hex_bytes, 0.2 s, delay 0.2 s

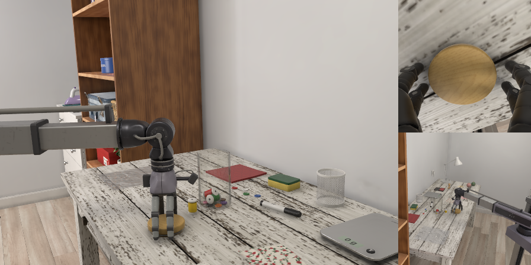R -105 437 976, 0 100 0, -1 0 -100, 120, tips 18 -68 147, 18 68 146, -18 68 147, -18 -68 146. Camera 458, -1 20 98, 100 4 0

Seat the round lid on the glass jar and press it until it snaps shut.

8008008008008008002AC8008748008007877FC8007998068008767FF
